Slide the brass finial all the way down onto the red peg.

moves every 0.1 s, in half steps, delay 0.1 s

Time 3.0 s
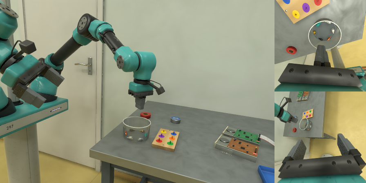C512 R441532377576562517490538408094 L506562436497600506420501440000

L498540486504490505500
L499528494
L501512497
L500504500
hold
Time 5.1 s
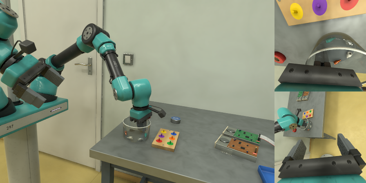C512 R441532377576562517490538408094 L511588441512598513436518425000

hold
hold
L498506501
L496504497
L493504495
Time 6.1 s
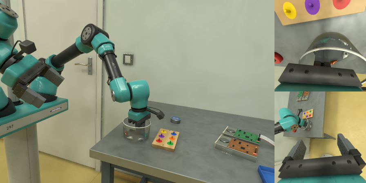C512 R441532377576562517490538408094 L509589438512598513437518425000

L507488510
L515496517
L511506514
L504512505
L499510498
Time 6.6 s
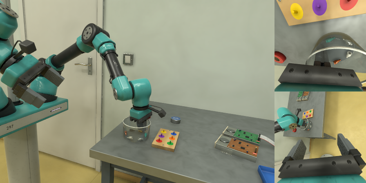C512 R441532377576562517490538408094 L511588441512598513436518425000

L496504495
L492504493499506503500
L489506490495514504500
L489506492493524508500
L491504495492534511500
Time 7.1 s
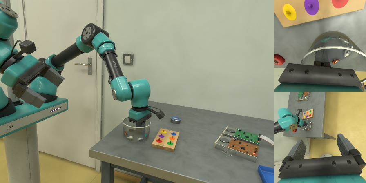C512 R441532377576562517490538408094 L509588439511599510431515429000

L495504498491542513500
L498504501491546513500
L499504503494546512500
L499504503495546509500
L498504501496548506500
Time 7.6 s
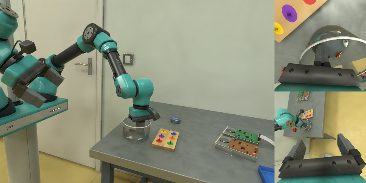C512 R441532377576562517490538408094 L508588439502600501408502462000

L499504503499548503500
L499504503501550502500
L499504503501550502500
L499504503500548500500
L499504503500548500500
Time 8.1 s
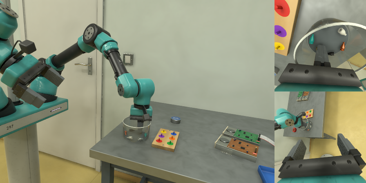C512 R441532377576562517490538408094 L508588439500600500400500506000

L499504503500550500500
L499504503500546500500
L497504504500538500500
L495504504501530502500
L494504505501518502500
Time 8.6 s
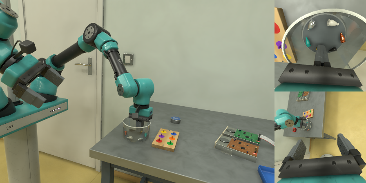C512 R441532377576562517490538408094 L508588440500600500411501545000

L495504503500508500500
L496498502
L497492499500500500518
L501486488
L506486480
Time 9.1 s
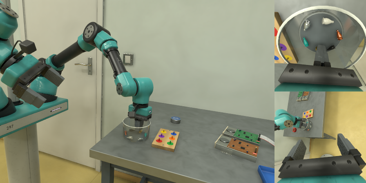C512 R441532377576562517490538408094 L507587440500600500414500550003

L504492480
L503496488
hold
hold
hold
L499504498500496500500
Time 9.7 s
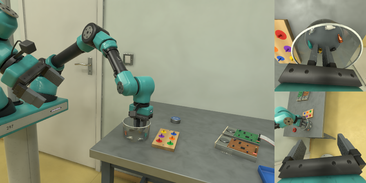C512 R441532377576562517490538408094 L508586437500600500414500550018

L497506495500490500500
L498510492500488500500
L498514492500488500500
L497516495500492500500
L499514498500496500500
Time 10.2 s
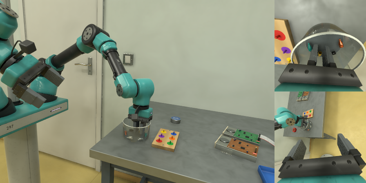C512 R441532377576562517490538408094 L507588435500600500409500542018

L500510500
L500508500
hold
hold
hold
